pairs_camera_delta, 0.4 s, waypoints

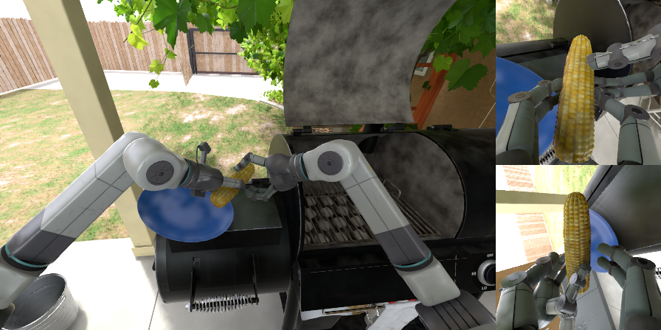R -6 39 557, -76 21 62, 46 85 27, 57, tips 0 -38 145, 12 36 147, -12 36 147. L -42 58 557, 55 25 80, 83 -3 -56, 39, tips 0 28 145, 12 -28 146, -12 -27 146. Camera 1461, 1 -84 -54

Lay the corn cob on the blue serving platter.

R: position x=+67 y=-26 z=-37 rotation rx=+0.0 ry=-0.1 rz=+0.0 grip=+28 thumb thumb_x=+0 thumb_y=-14 thumb_z=+0 index index_x=+0 index_y=+14 index_z=+0 middle middle_x=+0 middle_y=+14 middle_z=+0 | L: position x=-19 y=+0 z=+7 rotation rx=+0.4 ry=-4.3 rz=+0.6 grip=-15 thumb thumb_x=+0 thumb_y=-25 thumb_z=-9 index index_x=+0 index_y=+20 index_z=-6 middle middle_x=+0 middle_y=+19 middle_z=-5
